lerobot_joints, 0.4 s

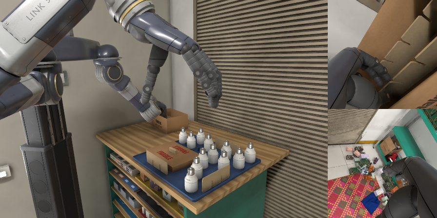R joints 67 94 -48 93 80 -98 23, 482 -343 435, 0 0 -100, 100 0 0, 96, tips 15 -12 123, 21 106 124, 4 106 125, -13 107 122, -28 104 102. L joints 52 44 62 72 -3 -66 -80, 174 759 69, -15 29 -94, -76 -65 -8, 12, tips 14 -33 124, 24 -60 125, 6 -61 125, -10 -40 66, -21 -39 59. Torso joints 669. Base. Camera 539 -701 510, -22 94 -25, 98 21 -4
{"right_j1.pos": 67.2, "right_j2.pos": 93.9, "right_j3.pos": -47.8, "right_j4.pos": 93.5, "right_j5.pos": 80.2, "right_j6.pos": -98.3, "right_j7.pos": 23.0, "right_grip.pos": 100, "right_thumb_x.pos": 14.9, "right_thumb_y.pos": -12.0, "right_thumb_z.pos": 123.1, "right_index_x.pos": 21.1, "right_index_y.pos": 105.6, "right_index_z.pos": 124.2, "right_middle_x.pos": 3.9, "right_middle_y.pos": 106.3, "right_middle_z.pos": 125.3, "right_ring_x.pos": -12.6, "right_ring_y.pos": 106.7, "right_ring_z.pos": 121.6, "right_little_x.pos": -28.1, "right_little_y.pos": 104.4, "right_little_z.pos": 102.2, "left_j1.pos": 52.0, "left_j2.pos": 44.1, "left_j3.pos": 61.5, "left_j4.pos": 72.1, "left_j5.pos": -3.2, "left_j6.pos": -65.7, "left_j7.pos": -80.2, "left_grip.pos": 13, "left_thumb_x.pos": 14.4, "left_thumb_y.pos": -33.2, "left_thumb_z.pos": 124.3, "left_index_x.pos": 23.9, "left_index_y.pos": -60.4, "left_index_z.pos": 125.2, "left_middle_x.pos": 6.2, "left_middle_y.pos": -60.6, "left_middle_z.pos": 125.3, "left_ring_x.pos": -9.8, "left_ring_y.pos": -40.4, "left_ring_z.pos": 65.8, "left_little_x.pos": -21.5, "left_little_y.pos": -39.5, "left_little_z.pos": 59.2, "t1.pos": 668.5, "forward.pos": 0.0, "left.pos": 0.0, "turn_left.pos": 0.0}

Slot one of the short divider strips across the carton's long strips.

{"right_j1.pos": 67.1, "right_j2.pos": 93.9, "right_j3.pos": -47.9, "right_j4.pos": 93.4, "right_j5.pos": 80.2, "right_j6.pos": -98.3, "right_j7.pos": 22.9, "right_grip.pos": 100, "right_thumb_x.pos": 14.9, "right_thumb_y.pos": -12.0, "right_thumb_z.pos": 123.1, "right_index_x.pos": 21.1, "right_index_y.pos": 105.6, "right_index_z.pos": 124.2, "right_middle_x.pos": 3.9, "right_middle_y.pos": 106.3, "right_middle_z.pos": 125.3, "right_ring_x.pos": -12.6, "right_ring_y.pos": 106.7, "right_ring_z.pos": 121.6, "right_little_x.pos": -28.1, "right_little_y.pos": 104.3, "right_little_z.pos": 102.2, "left_j1.pos": 48.4, "left_j2.pos": 49.6, "left_j3.pos": 59.2, "left_j4.pos": 81.8, "left_j5.pos": -9.8, "left_j6.pos": -77.1, "left_j7.pos": -74.7, "left_grip.pos": 13, "left_thumb_x.pos": 14.5, "left_thumb_y.pos": -33.1, "left_thumb_z.pos": 124.3, "left_index_x.pos": 23.9, "left_index_y.pos": -60.5, "left_index_z.pos": 125.2, "left_middle_x.pos": 6.2, "left_middle_y.pos": -60.7, "left_middle_z.pos": 125.3, "left_ring_x.pos": -9.8, "left_ring_y.pos": -40.4, "left_ring_z.pos": 65.9, "left_little_x.pos": -21.0, "left_little_y.pos": -39.6, "left_little_z.pos": 58.8, "t1.pos": 668.6, "forward.pos": 0.1, "left.pos": 0.0, "turn_left.pos": 0.0}
